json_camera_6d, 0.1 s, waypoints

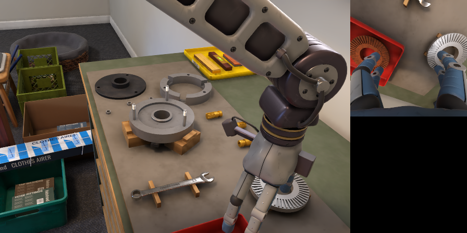R 142 148 514, -5 83 56, 63 -41 66, 123, tips 18 -69 147, 18 70 147, -18 70 147, -18 -70 147. Base. Camera 483, 4 -83 -56
{"arm": {"position": [0.142, 0.148, 0.514], "rotation": [-0.778, -0.385, 0.497, 0.626, -0.409, 0.664], "gripper": 0.123, "thumb": [0.018, -0.069, 0.147], "index": [0.018, 0.070, 0.147], "middle": [-0.018, 0.070, 0.147], "ring": [-0.018, -0.070, 0.147]}, "base": [0.000, 0.000, 0.000]}

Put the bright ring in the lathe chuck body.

{"arm": {"position": [0.191, 0.119, 0.579], "rotation": [-0.743, -0.407, 0.532, 0.667, -0.390, 0.634], "gripper": 0.122, "thumb": [0.019, -0.069, 0.146], "index": [0.018, 0.070, 0.147], "middle": [-0.018, 0.070, 0.147], "ring": [-0.018, -0.070, 0.147]}, "base": [0.000, 0.000, 0.000]}
